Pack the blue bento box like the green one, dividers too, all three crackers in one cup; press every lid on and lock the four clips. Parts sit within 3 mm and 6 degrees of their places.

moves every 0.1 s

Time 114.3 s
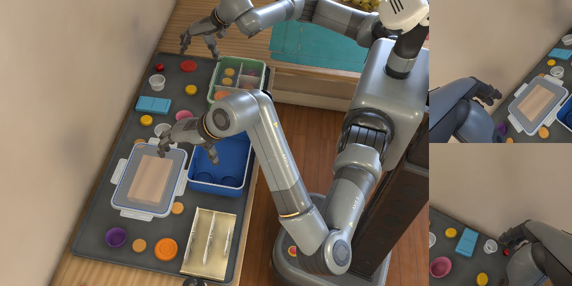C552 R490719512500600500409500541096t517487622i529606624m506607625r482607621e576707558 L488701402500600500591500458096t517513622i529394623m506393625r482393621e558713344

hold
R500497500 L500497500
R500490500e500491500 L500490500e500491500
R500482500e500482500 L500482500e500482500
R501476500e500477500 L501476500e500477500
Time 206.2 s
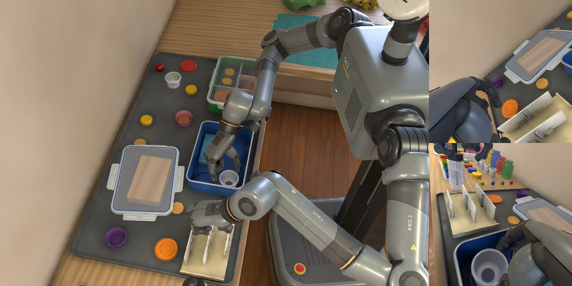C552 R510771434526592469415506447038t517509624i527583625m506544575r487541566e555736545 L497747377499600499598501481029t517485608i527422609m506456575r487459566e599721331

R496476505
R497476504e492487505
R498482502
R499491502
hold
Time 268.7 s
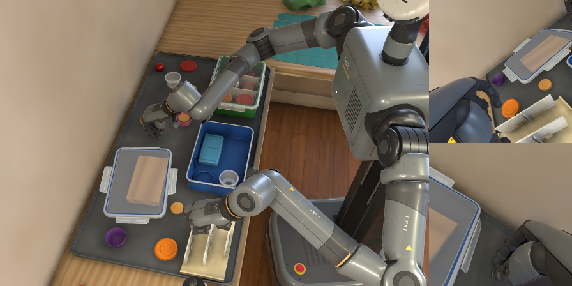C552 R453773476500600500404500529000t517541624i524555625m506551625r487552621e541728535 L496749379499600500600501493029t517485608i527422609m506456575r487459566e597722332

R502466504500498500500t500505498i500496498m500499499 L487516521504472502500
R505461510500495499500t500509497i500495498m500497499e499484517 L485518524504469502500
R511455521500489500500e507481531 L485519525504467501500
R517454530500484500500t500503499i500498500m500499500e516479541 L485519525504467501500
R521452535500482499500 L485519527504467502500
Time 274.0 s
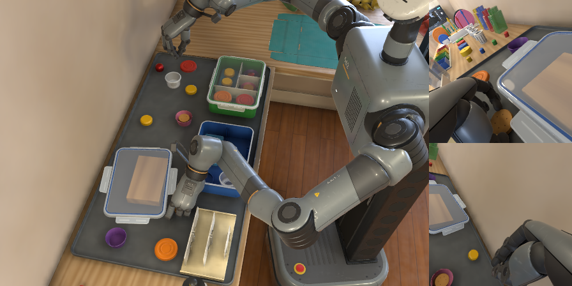C552 R473718510500600500406500467000t517542623i524553625m506551625r487552621e563698571 L475784410485599508534498594019t517479607i526429608m506456566r487458559e546716363

Le484461503
Le486462506
L500499500e488465508
L502493498e493473504
L505485497e499482497
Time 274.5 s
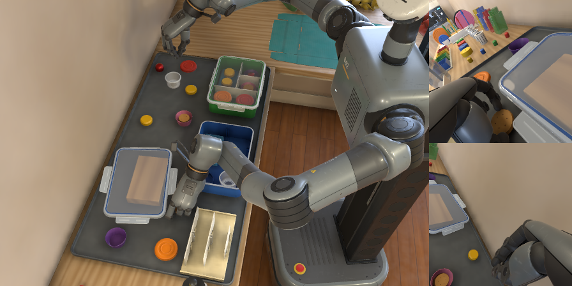C552 R473718510500600500406500467000t517542623i524553625m506551625r487552621e563698571 L475782410486599508533497594019t517479607i526429609m506456566r487458559e540697365

L506476499
L505469504
L502459512
Re500501500 L501451520t500499500i500503500e496477506
L499445524m500500501r500500501e495473510
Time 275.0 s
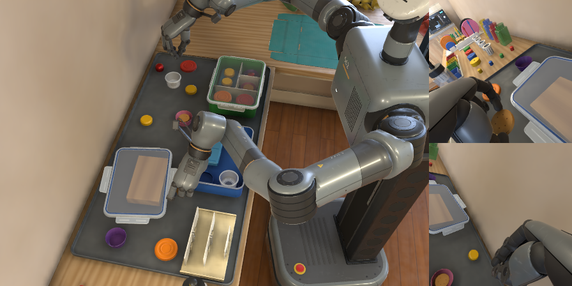C552 R473718510500600500406500467000t517542623i524553625m506551625r487552621e563698571 L477761416486599508534497594019t517479608i526429609m506456566r487458559e540687363

L499442527i500504499e494468516
L500441526t501497499i500505498e495470517
L500441526e496472518
L500444526t501498500i500504499m500500501
L499447526t500498499e498473521
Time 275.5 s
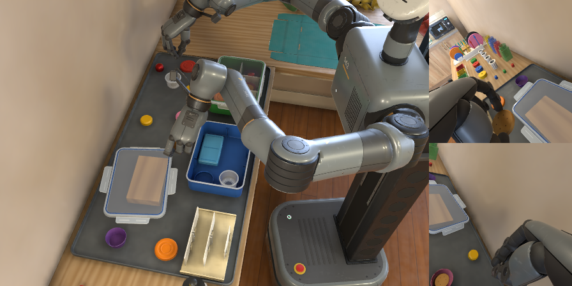C552 R473718510500600500406500467000t517542623i524553625m506551625r487552621e563698571 L477730430486599508534497594019t518479608i526430609m506456567r487458560e538672372

L499461524499503499500m500500501r500500501e500472521
L499473522499507499500m500500501e500479518
L499484521497518498500
L499491521496528497500
L499495522495533496500
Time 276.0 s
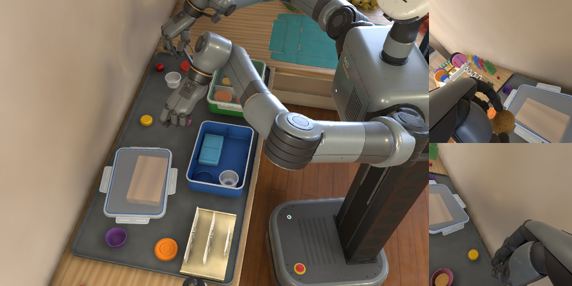C552 R473718510500600500406500467000t517542623i524553625m506551625r487552621e563698571 L476718442492599507561500579019t517479608i526430609m506456568r487458561e538663379

L499498524495535496500
L498499525495534497500
L498500525496534497500
L499500525499534498500
L500500524502534498500
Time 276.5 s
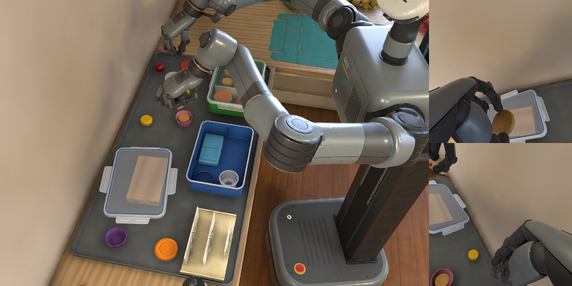C552 R473718510500600500406500467000t517542623i524553625m506551625r487552621e563698571 L476718456500600502596499527019t517479608i526430609m506456568r487458561e538664378

L499500524505535498500t500497499i500505498
L499501523506535498500m500500499r500500499
L499502522507534499500m500500498
L499504522507533499500r500500498e499512494
L498507521506529498500m500500498
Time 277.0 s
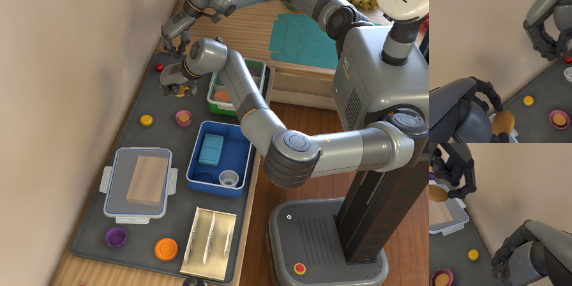C552 R473718510500600500406500467000t517542623i524553625m506551625r487552621e563698571 L475719468507599510593497464019t517479608i526430609m506456566r487458559e538670373

L498511521505523498500
L499523522503513499500
L499536524
L500548527501501500500
L500555528e492526524
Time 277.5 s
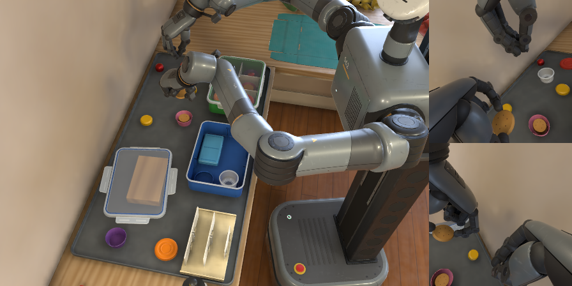C552 R473718510500600500406500467000t517542623i524553625m506551625r487552621e563698571 L475737482511599512586497448019t517479608i526430609m506456565r487458558e533680381

L499558527e493528527
L499558528e496531529
L500555526e498531530
L500551523e501530528
L500539516e502523521
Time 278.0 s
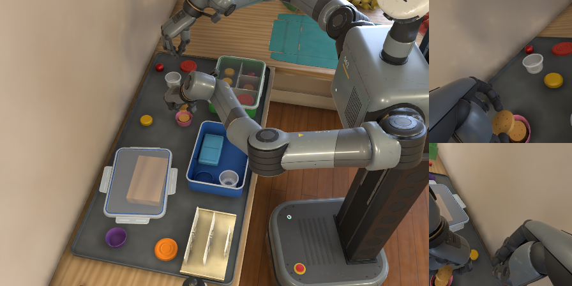C552 R473718510500600500406500467000t517542623i524553625m506551625r487552621e563698571 L475766495511599512586497448019t517479608i526430609m506456565r487458558e532696397

L500529507
L499514502
L500505500t501498499i500504498
Lm500500501r500500501
Lm500500502r500500502
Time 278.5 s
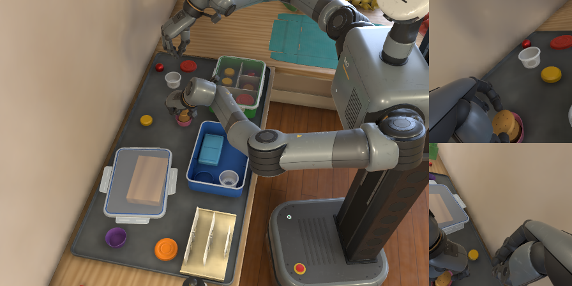C552 R473718510500600500406500467000t517542623i524553625m506551625r487552621e563698571 L475771496511599512586497449019t517479608i526430609m506456566r487458559e532700400

L500500500499500501500
L499504500495500507500m500500502
L498508500491500512500
L499511500493500509500
L500511500t500499500i500503499
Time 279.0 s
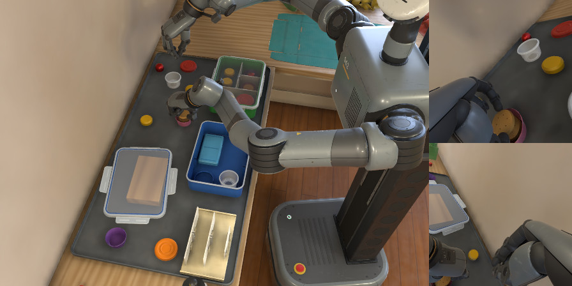C552 R473718510500600500406500467000t517542623i524553625m506551625r487552621e563698571 L474775496499600503586503449019t518479608i526430609m506456568r487458560e533702403

L500507499i500501500
Lt500501500i500499500
Lt500502500i500498500
L500500500t500503500i500497500
Lt500505500i501493500m500500503r500501503
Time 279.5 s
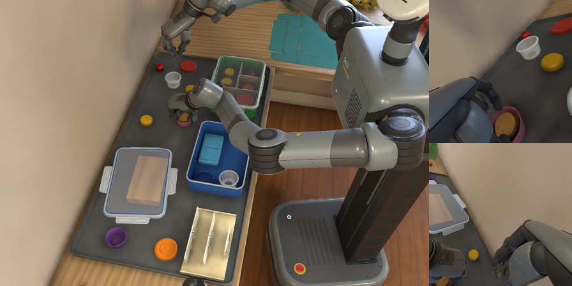C552 R473718510500600500406500467000t517542623i524553625m506551625r487552621e563698571 L473776496499600503586503449023t517482608i526427609m506456568r487458561e533703403

Lm500500505r500501504
Lm500500505r500501505
Li500499500
Lm500500502
Lr500500501
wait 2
Rt500502500i500501500m500499499
Rt500490502i501514503m500493492r500496497
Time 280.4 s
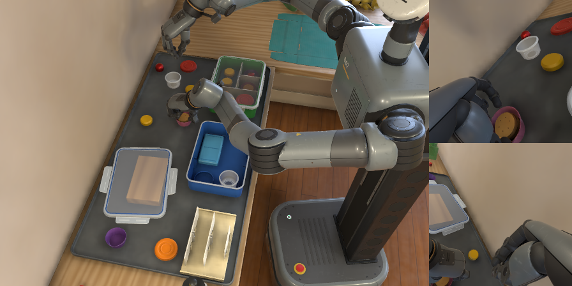C552 R473718510500600500406500467000t517542623i524554625m506551625r487552621e563698571 L473776496499600503586503449029t517485608i527422609m506456575r487460566e533703403

Rt499472503i503529503m500488475r501486483
Rt497454500i504541501m500491460r501484463
Rt501463499i503532498m500499464r500493455
Rt502473496i503523495r499503466
Rt502486497
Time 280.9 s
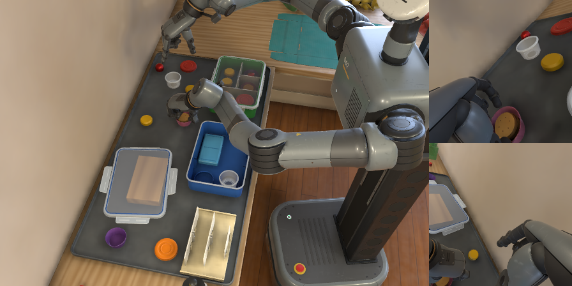C552 R473718510500600500406500467057t517495624i528597626m506541579r487537572e563698571 L473776496499600503586503449029t517485608i527422609m506456575r487460566e533703403

Rt500492498m500502497
Rt500496499m500502497r500501498
hold
hold
L500492500
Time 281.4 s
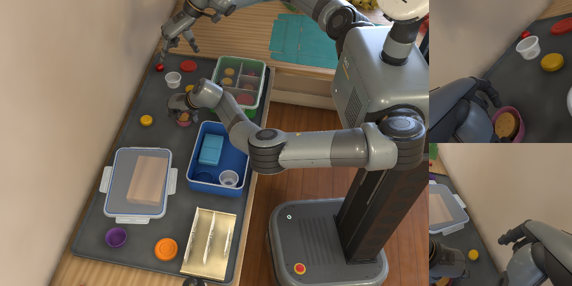C552 R473718510500600500406500467069t517487622i529601625m506544575r487540567e563698571 L474776496499600503586503449029t517485608i527422609m506456575r487460566e533703403

L500482500
L500473499e496482496
L501469497e496479493
L502471487
R500501500t500502500i500503499 L502476475
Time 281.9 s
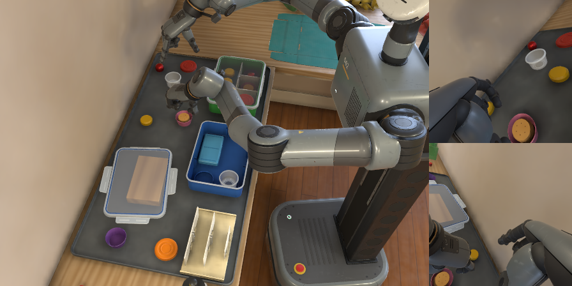C552 R473718510500600500406500467069t517487622i529601625m506544575r487540566e563698571 L474762492498600503586503449029t517485608i527422609m506456575r487460566e531695398

R499509498499500500500 L502477460499500499500
R499519496498499499500t500504501i500502499 L503478449e505480453
R499527495497498498500t500507503i500497501m500500499 L504478444e510479448
R499530495497497498500t500504502i500500499 L505479444e515482449
R499532495497497498500i500501500 L505480443e519480452
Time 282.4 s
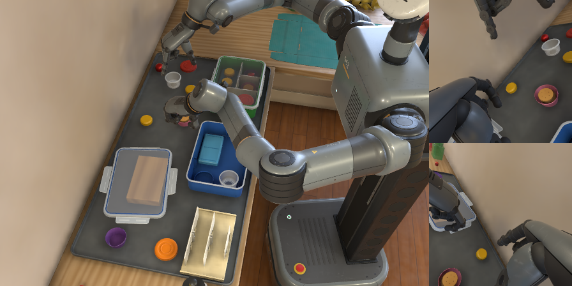C552 R472730508503600496407501463061t517494624i528598626m506544575r487540566e564702571 L476750465499600503586502449029t517485608i527422609m506456575r487460566e536685373

R499532495496498498500t500504501i500497501m500500498r500500498 L505480442499500499500
R498531495496498498500t500502500i500499499m500500501r500500501 L504479442
R499532495497498498500t500503499m500500501r500500501 L504479442499500499500
R499531495497498499500i500500499 L504479442
R499532495496497498500t500502499i500498499 L505479442e535481467
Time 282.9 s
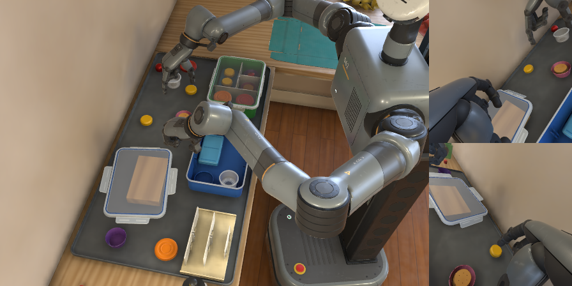C552 R471747505507599489409502460056t517498623i528596625m506544575r487540567e565711570 L478739434499600502586502449029t517485608i527422609m506456575r487460566e551676350

R498531495496497498500t500504500i500496500 L505479442499500499500e536481471
R499533495496498498500t499506500i499496500 L504479442e537484474
R499532494497498499500i499495500 L504479442
R500531494497498499500i500498500 L504479442499500499500
R501526495498499499500t500506500i499494500m500500498r500500498 L504479443
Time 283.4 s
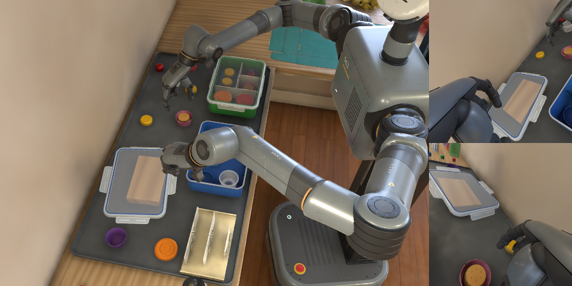C552 R471764502511598483410503456047t517504623i527590625m506544575r487540567e565718567 L481727403500600501586501449029t517485608i527422609m506456575r487460566e571668336

R502522496t500502500i500499500m500500499r500500499 L504479443
R502512498t500499500m500500501r500500501 L504481446499500499500
Rm500500501r500500501 L504482452
R500500500 L503486463
L502490475499500500500
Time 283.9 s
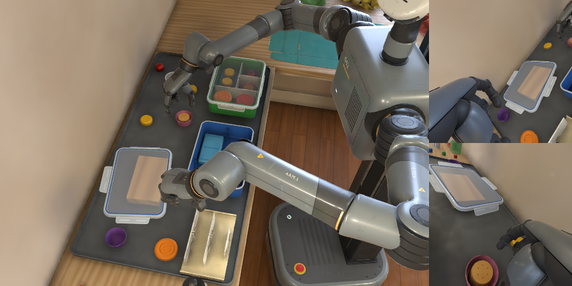C552 R472769501511598483410503456046t517504623i527589625m506544575r487540567e566721566 L483718378500600500586500449029t517485608i527422609m506456575r487460566e585666331

L501495487
R500500500
hold
hold
R503508497500499500500t500502500i500499500
R506516495t501505500i500496500m500500498r500500498
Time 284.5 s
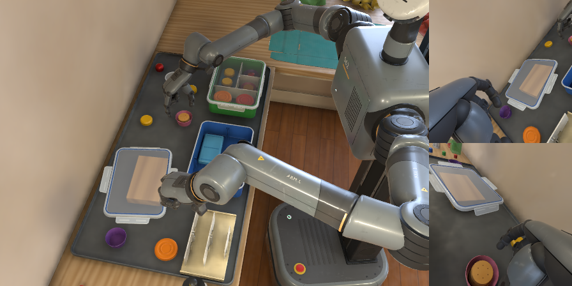C552 R472770500511598483411503455046t517504623i527589625m506544575r487540567e566721566 L483717376500600500586500449029t517485608i527422609m506456575r487460566e587666331

R507518495t500501500i500499500m500500501r500499500
R505515495t500504500i500496500m500500499r500500499
Rt500499500i500499500m500500501r500500501
R501503499t500499500
Rt500499500i500501500
Rt500504500i500496500
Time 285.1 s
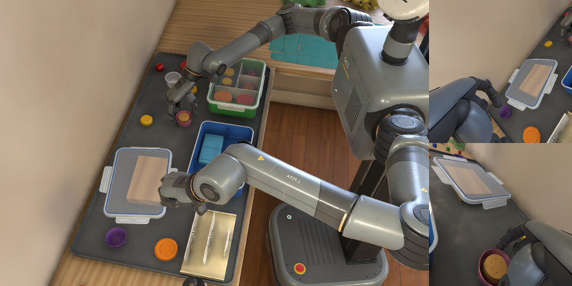C552 R474776498512598483411503455041t517507623i527585625m506544575r487540567e567724565 L483717376500600500586500449029t517485608i527422609m506456575r487460566e587666331

hold
Rt500504500i500496500
Rt500503500i500495500
Rt500503500i500495500 L500500500
Rt500498500i500499500
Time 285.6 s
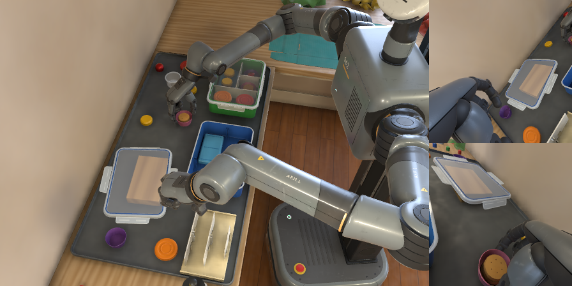C552 R474776498512598483411503455034t517511623i527580625m506544575r487540567e567724565 L483717376500600500586500449029t517485608i527422609m506456575r487460566e587666331

Rt500503500i500497499m500500499r500500499
Rt501505500i500496499m500500497r500500497
Rt501507500i500495500
Rm500500497r500500497
Ri499494500m500500497r500500497
